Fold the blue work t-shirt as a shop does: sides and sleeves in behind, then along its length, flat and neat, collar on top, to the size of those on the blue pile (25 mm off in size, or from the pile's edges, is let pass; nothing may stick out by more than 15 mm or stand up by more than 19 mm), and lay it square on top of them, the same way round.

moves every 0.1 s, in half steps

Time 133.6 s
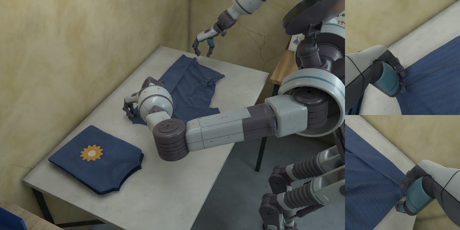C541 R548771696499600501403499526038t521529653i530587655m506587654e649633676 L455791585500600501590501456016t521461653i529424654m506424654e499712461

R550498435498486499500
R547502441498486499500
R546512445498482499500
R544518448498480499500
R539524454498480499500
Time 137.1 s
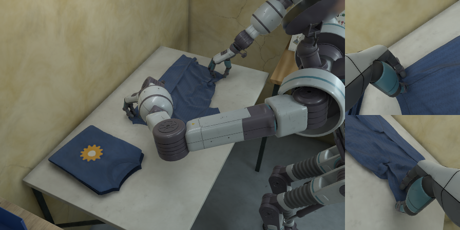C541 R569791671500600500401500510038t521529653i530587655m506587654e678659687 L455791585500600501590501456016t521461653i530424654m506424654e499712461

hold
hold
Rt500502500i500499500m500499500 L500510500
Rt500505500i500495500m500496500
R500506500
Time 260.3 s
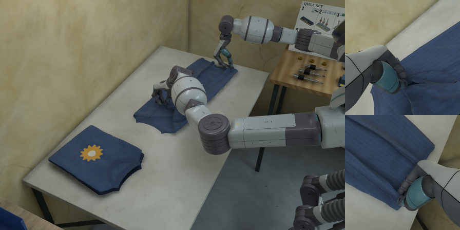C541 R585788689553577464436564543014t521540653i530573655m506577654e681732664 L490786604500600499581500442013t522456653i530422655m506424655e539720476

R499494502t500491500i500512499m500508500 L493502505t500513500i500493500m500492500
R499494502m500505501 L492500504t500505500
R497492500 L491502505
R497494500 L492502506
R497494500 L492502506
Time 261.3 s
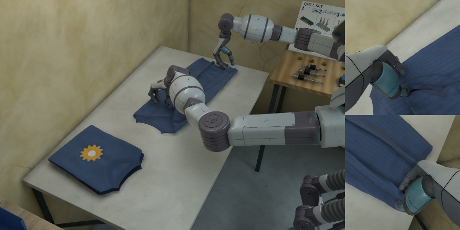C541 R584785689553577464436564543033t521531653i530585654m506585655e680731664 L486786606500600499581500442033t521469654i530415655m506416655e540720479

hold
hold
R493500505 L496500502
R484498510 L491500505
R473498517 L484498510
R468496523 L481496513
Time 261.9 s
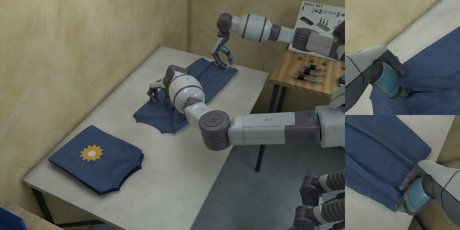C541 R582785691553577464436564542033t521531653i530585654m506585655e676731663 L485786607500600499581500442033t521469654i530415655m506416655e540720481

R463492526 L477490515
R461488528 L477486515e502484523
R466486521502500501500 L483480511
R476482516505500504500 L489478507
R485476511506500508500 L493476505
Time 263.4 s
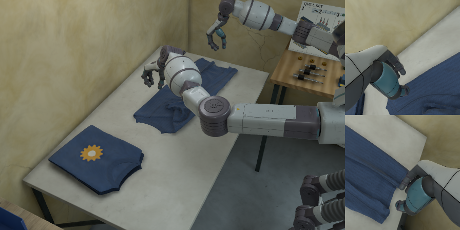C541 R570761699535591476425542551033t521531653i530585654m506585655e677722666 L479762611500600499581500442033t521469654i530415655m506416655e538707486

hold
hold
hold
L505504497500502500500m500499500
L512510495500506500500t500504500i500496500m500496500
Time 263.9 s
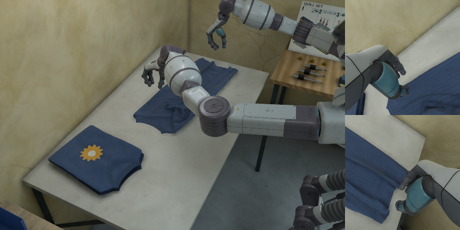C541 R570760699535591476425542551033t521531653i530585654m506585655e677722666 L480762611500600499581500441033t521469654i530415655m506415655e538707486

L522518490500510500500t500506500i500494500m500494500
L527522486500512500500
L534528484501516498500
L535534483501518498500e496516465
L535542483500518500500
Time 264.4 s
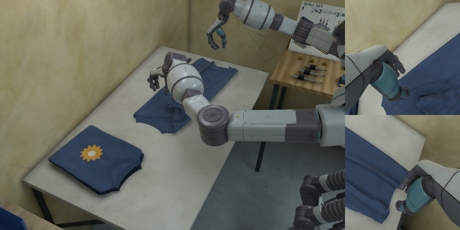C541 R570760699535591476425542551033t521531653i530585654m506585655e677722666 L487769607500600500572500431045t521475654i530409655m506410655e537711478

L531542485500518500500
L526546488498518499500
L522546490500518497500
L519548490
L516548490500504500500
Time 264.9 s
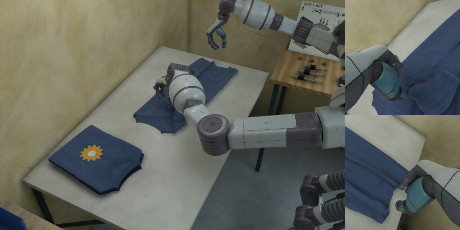C541 R570760699535591476425542551033t521531653i530585654m506585655e677722666 L493780604500600500563500423045t521475654i530409655m506410655e538717472

L514546493e504518493
L508540496e504514495
L503530497e503512497
L503524497e503512497
L501514498
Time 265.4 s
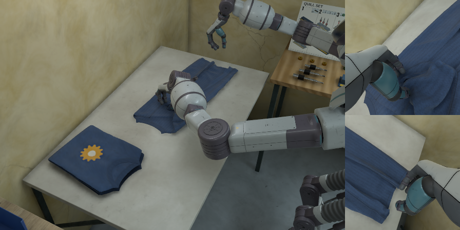C541 R570760699535591476425542551033t521531653i530585654m506585655e677722666 L495788603500600499563500422045t521475654i530409655m506410655e539721471

hold
R500500500
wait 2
Lt500494500i500504500m500504500
Lt500492500i500506500m500506500
Li500506500
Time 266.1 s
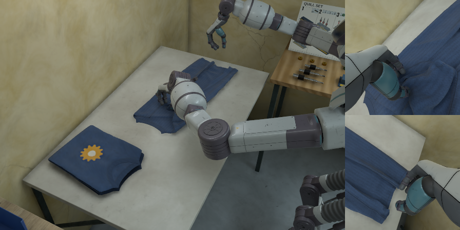C541 R570760699535591476425542551033t521531653i530585654m506585655e677722666 L495789603500600499563500422037t521470654i530413655m506413655e539722471

Lt500494500i500506500m500506500
Lt500495500i500506500m500506500
Lt500496500i500506500m500506500
Lt500495500i500506500m500506500
Lt500495500i500506500m500506500
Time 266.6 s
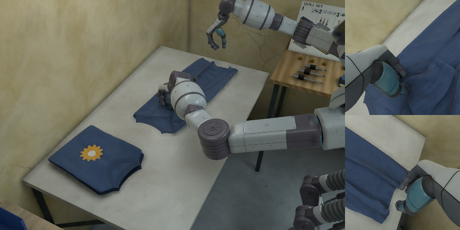C541 R570760699535591476425542551033t521531653i530585654m506585655e677722666 L495789603500600499563500422021t522463654i530422655m506422655e539722471

Lt500495500i500506500m500506500
Lt500494500i500506500m500506500
Lt500494500i500506500m500506500
Lt500494499i500506499m500506499
Lt500494499i500507499m500506499
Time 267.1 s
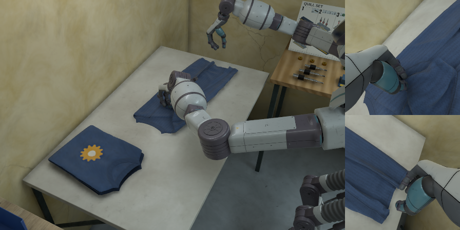C541 R570760699535591476425542551033t521531653i530585654m506585655e677722666 L495789603500600499563500422004t522455654i530431655m506431655e539722471

Lt500494500i500506500m500506500
Lm500505500
Lt500495500i500506499m500505500
Lt500492499
Lt500492498i499506498m500502499
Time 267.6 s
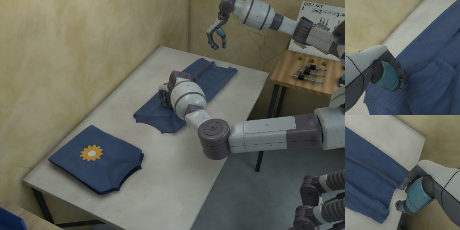C541 R570760699535591476425542551033t521531653i530585654m506585655e677722666 L495788603500600499563500422000t521453655i530434656m506438655e539722471

Lt501488496i499509497m500503498
Lt501485495i499511496m501504498
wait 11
L498498499
L494496498
L490492497
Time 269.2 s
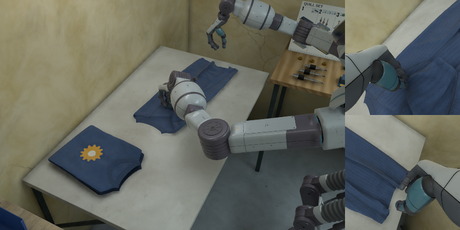C541 R570760699535591476425542551033t521531653i530585654m506585655e677722666 L495788603500600499563500422000t521452655i530435656m506438655e539721471

L488490495
L484488494
L482488493
L480492493
L478494492500496500500
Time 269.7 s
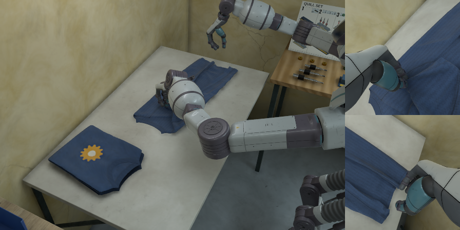C541 R570760699535591476425542551033t521531653i530585654m506585655e677722666 L491786601500600499563500422000t521452655i530435656m506438655e538720470

L478498492500492500500
L478500495500488500500
L478504495500486500500
L478504495500484500500
L480504493500486500500
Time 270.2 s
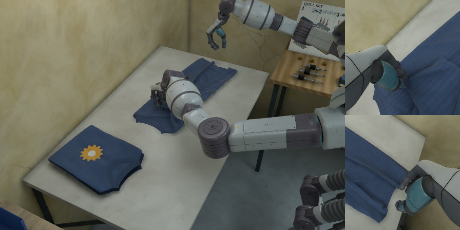C541 R570760699535591476425542551033t521531653i530585654m506585655e677722666 L485786600500600500571499429000t521452655i530435656m506438655e538720471

L484506494500488500500
L488506495499490502500
L491506498
hold
L498502499500498500500
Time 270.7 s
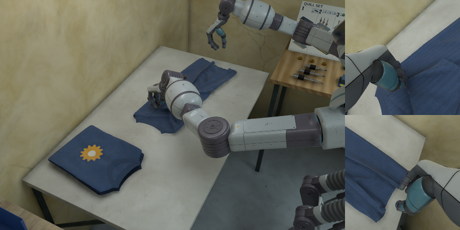C541 R570760699535591476425542551033t521531653i530585654m506585655e677722666 L482787599500600499575500434000t521452655i530435656m506438655e539721472

L500500500
hold
hold
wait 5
R502500494500496503500t500501500i500499500m500498500
R505502488500492503500t500505500i500496500m500494500
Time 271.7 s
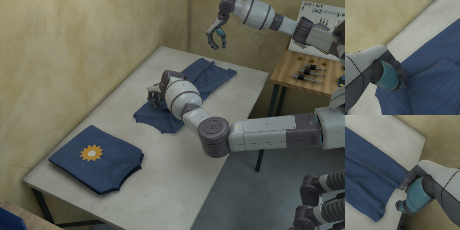C541 R570760699535591477424542550033t521531653i530585654m506584655e677722666 L482787599500600499576500435000t521452655i530435656m506438655e539721472

R510504482502486504500t500508500i500492500m500491500
R512508476502482507500t500510500i500490500m500494500
R517514470502478510500t500503500i500496500m500494499
R518518466502476510500t500503500i500496500m500496500
R520522467502474510500t500499500i500499500m500499500
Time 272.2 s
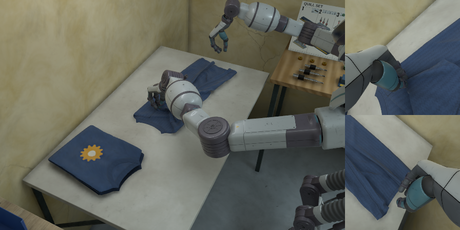C541 R573762693532593484415536538015t521540653i530576654m506574654e686724667 L482787599500600499576500435000t521452655i530435656m506438655e539721472

R518524466502474510500t500504499i500497499m500500499
R520530467502474510500t500501500i500499500m500499500
R519532469502474510500t500499500m500499500
R519534471501474511500t500505499i500497500m500498500
R519536471501474511500t501513496i500492497m500496498
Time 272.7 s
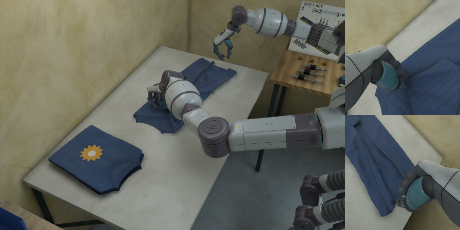C541 R577770685526596494405527518012t522541653i530573654m506573654e698727667 L482787599500600499576500435000t521452655i530435656m506438655e539721472

R520540473502474510500t500501500i500500501m500500501
R519540474502472510500t500499500i500499500m500499500
R518544476501474511500t499493503i500505502m500502501e541500498
R518546479499474510500i500502500
R515548482498478509500t500498501
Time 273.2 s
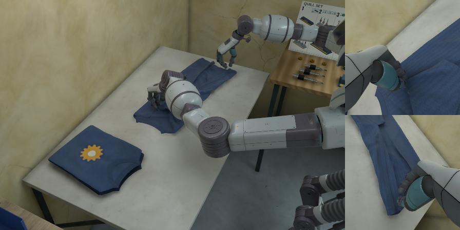C541 R582780679518598501402518496009t521543653i530572655m506573654e709728667 L482787599500600499576500435000t521452655i530435656m506438655e539721472

R514546486499482507500
R511536491499486507500
R506524492499490504500
R504512495499494502500
hold
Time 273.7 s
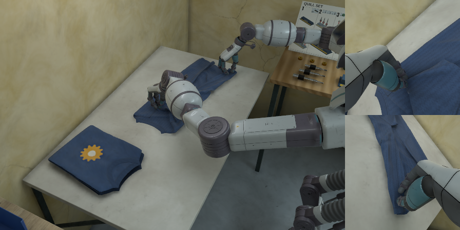C541 R584788676514599502402514485010t521543653i530573654m506573654e713730666 L482787599500600499576500435000t521452655i530435656m506438655e539721472

hold
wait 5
R500502500
R500504500
R500506500
R500506500
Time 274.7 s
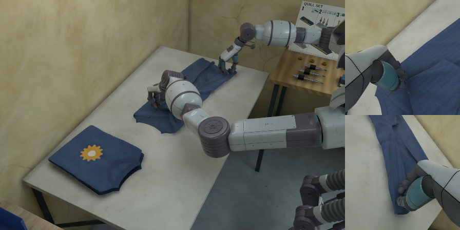C541 R584789676514599502402514484010t521543653i530573654m506573654e713730666 L482787599500600499576500435000t521452655i530435656m506438655e539721472

R500508500
hold
R500506500
R500506500
R500508500
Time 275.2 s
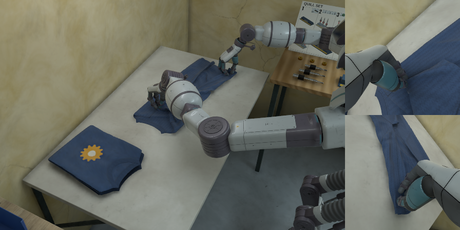C541 R584790676514599502402514484010t521543653i530573654m506573654e713731665 L482787599500600499576500435000t521452655i530435656m506438655e539721472

R500508500
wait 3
Ri500502501
Rm500501501
hold
hold
Rm500502500
R500506503
R503506505i500503501
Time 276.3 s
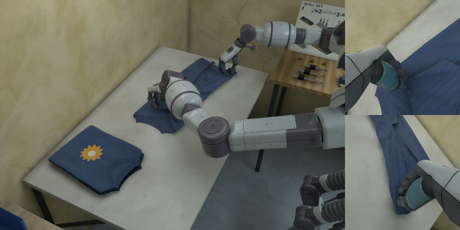C541 R584791676513599502402513484010t521543653i530572654m506573654e713731665 L482787599500600499576500435000t521452655i530435656m506438655e539721472

R506506508
R508506509
R507506511
R507506511
R506506508
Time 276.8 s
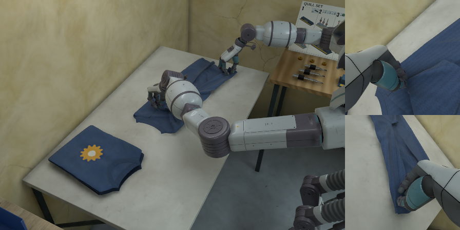C541 R585790678513599502402513484011t521543653i530574655m506574654e714730665 L482787599500600499576500435000t521452655i530435656m506438655e539721472

Rm499500501
R503506503m499499501
hold
Ri500501500m500499500
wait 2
Rm501500500
hold
Ri501500500
hold
Rm500500499 L503498500
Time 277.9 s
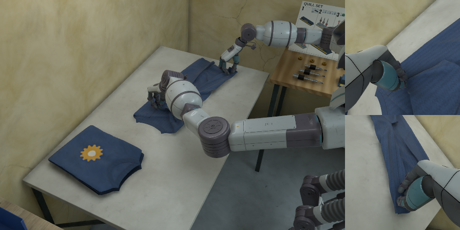C541 R585790679513599502402513484010t521543653i531573655m506573655e714730665 L482787599500600499576500435000t521452655i530435656m506438655e539721472

L506492500
Ri499500500 L511484499500498500500e496488489
L518476497500496500500e495484488
L525470495500496500500e494484485
L529462496500494500500e496486483
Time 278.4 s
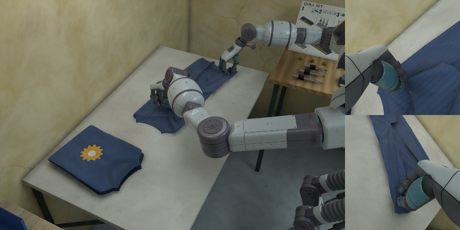C541 R585791679513599502402513484010t521543653i530573654m506573654e714730665 L487781598500600500577500437000t521452655i530435656m506438655e538718470

L532460493500494500500e494484482
Rm499500501 L536460491501494498500e494482482
Ri500501501 L536462488498494499500
R502506501 L536462488498494499500
L536464486
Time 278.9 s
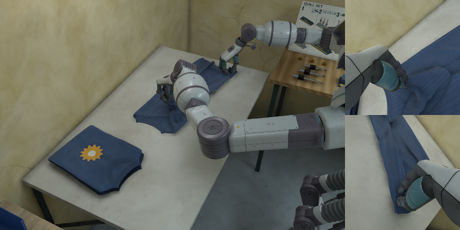C541 R585790679513599502402513484010t521543653i530573655m505573655e714730665 L495772595500600500581500441000t521452655i530435656m506438655e537714465

L534462484500498500500
L535462483
Rm501501500 L535460483
Ri500502500 L537460481e495478478
L538460482e495476478
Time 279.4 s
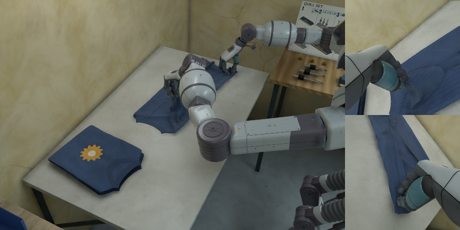C541 R585791679513599502402513484010t521543653i530572654m506573654e714730665 L504762590499600500581501441000t521452655i530435656m506438655e536711459

L538464480e497480476
L538468480e498484477
Ri500502501 L539476478
Rm500501501 L539482478
L541490477
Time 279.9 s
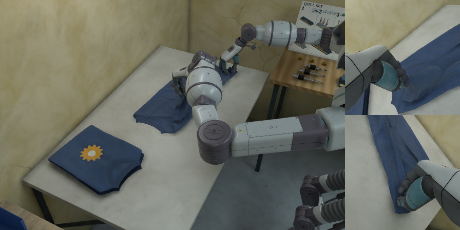C541 R585790679513599502402513484010t521543653i530573655m506573655e714730665 L514755585499600500581501441000t521452655i530435656m506438655e535707453

L541496477
R502506501 L542500475
Rm499500500 L543502474e501494477
L544502472
L544502472
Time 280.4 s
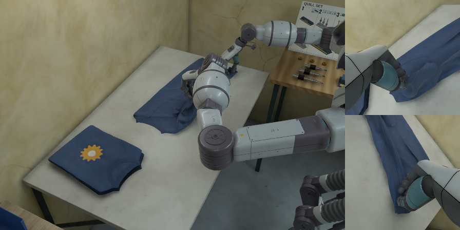C541 R585790679513599502402513484010t521543653i530573655m505573655e714730665 L524755578499600500581501441000t521452655i530435656m506438655e536707447

L543504474
L539504478
L530504480
L523502485
Rm501501500 L513504490
